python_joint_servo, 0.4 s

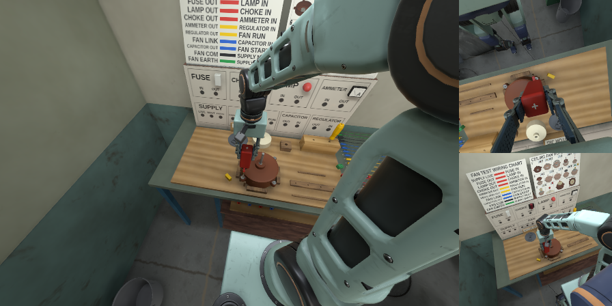R joints -33 6 -8 121 0 53 24, 365 155 259, 0 -1 -100, -2 100 -1, 41. Torso joints 452. Base. Camera -7 149 722, 62 12 -78, 19 -98 0
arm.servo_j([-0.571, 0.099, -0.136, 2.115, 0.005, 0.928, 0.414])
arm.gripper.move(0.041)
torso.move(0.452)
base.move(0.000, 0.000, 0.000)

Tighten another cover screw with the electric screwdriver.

arm.servo_j([-0.569, 0.107, -0.137, 2.121, 0.008, 0.918, 0.411])
arm.gripper.move(0.031)
